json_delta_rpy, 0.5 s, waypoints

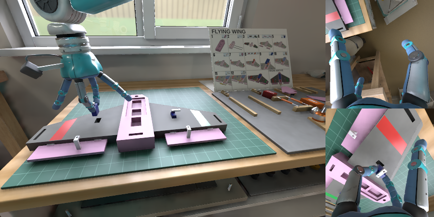R 525 -24 74, -3 -5 -100, 95 -31 -1, 20, tips 0 -16 123, 90 0 114, 0 17 122, -90 0 113. L 402 255 196, 1 1 -100, -97 -23 -1, 122, tips 0 68 123, 93 0 111, 0 -68 123, -96 0 109. Base. Head -26 28. Camera 159 -41 231, 79 -40 -46, -45 -90 0

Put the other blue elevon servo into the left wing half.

{"right": {"position": {"x": -1.3, "y": -1.0, "z": -14.8}, "rotation": {"roll": -0.4, "pitch": -0.2, "yaw": -0.3}, "grip": 0.04, "thumb": {"thumb_x": 0.0, "thumb_y": 2.1, "thumb_z": -1.1}, "index": {"index_x": 2.6, "index_y": 0.0, "index_z": -2.2}, "middle": {"middle_x": 0.0, "middle_y": -2.5, "middle_z": -1.1}, "ring": {"ring_x": 0.1, "ring_y": 0.0, "ring_z": 0.1}}, "left": {"position": {"x": -0.2, "y": 0.2, "z": 0.0}, "grip": 0.96, "thumb": {"thumb_x": 0.0, "thumb_y": -0.1, "thumb_z": 0.0}, "index": {"index_x": 2.8, "index_y": 0.0, "index_z": -2.7}, "middle": {"middle_x": 0.0, "middle_y": 0.6, "middle_z": 0.1}, "ring": {"ring_x": -0.3, "ring_y": 0.0, "ring_z": -0.2}}}
